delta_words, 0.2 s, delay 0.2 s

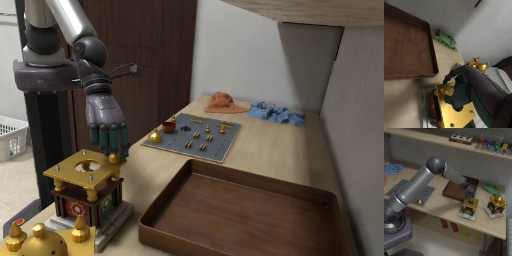R -154 298 563, 0 100 -1, 53 -1 -85, 12, tips 5 28 124, 26 66 126, 7 45 70, -10 42 62, -21 41 55. Camera 472, 3 37 93, 100 -8 0

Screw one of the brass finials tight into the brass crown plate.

R right 0 close 12t505518498i497482496m500500499r500500500l500500500
